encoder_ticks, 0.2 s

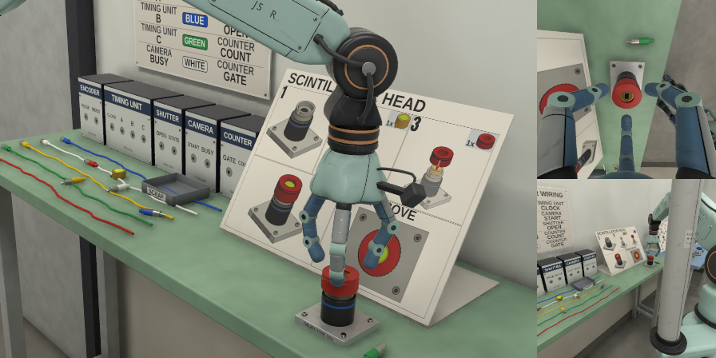R joints 0 48 61 0 64 168, 631 0 91, -1 0 -100, -98 -22 1, 59, tips 0 -37 146, 33 19 147, -33 19 147. Torso joints 287. Base. Camera 475 -751 460, 7 94 -33, 100 -7 4
2047,2598,2747,2045,2772,3957,59,0,-37,146,33,19,147,-33,19,147,287,0,0,2048

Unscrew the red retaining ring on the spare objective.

2047,2608,2752,2045,2756,3957,52,0,-33,146,29,17,147,-29,17,147,287,0,0,2048
